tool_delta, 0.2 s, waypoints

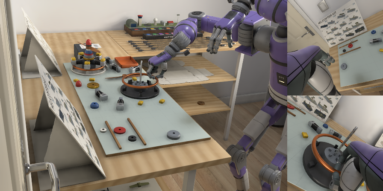R 86 618 1495, -12 99 -10, -93 -15 -34, 0, tips 17 37 105, 19 55 108, 7 45 63, -10 43 56. L 309 364 1235, 0 100 0, 79 0 62, 96, tips 15 12 123, 21 -106 124, 4 -106 125, -13 -107 122. Base. Camera 675, 2 43 90, 100 -6 0

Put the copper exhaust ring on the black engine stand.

R500499506500500500501t503515490i504483487m500500500r500500500 L500500500
